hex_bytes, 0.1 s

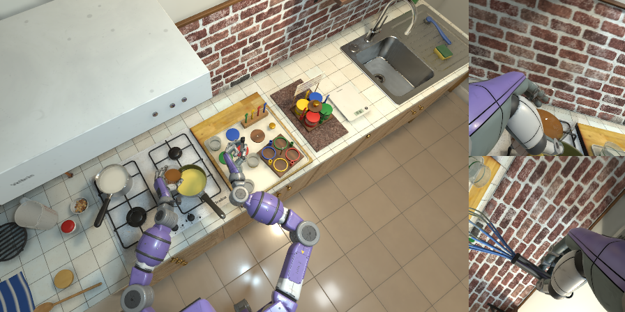R 36 1069 511, 52 -4 85, -85 -1 52, 10, tips 16 33 124, 25 58 126, 7 59 125, -10 43 56. L -263 1192 421, 37 58 73, 80 21 -57, 72, tips 14 -7 124, 21 -95 127, 4 -92 125, -13 -93 122. Base. Camera 1411, 1 92 40, 100 -1 0

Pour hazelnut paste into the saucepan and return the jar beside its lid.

800800800800800800FFF8008008008008008008008008008008008008007FD80583D76B896671800800800800800800800800800800800800800800800
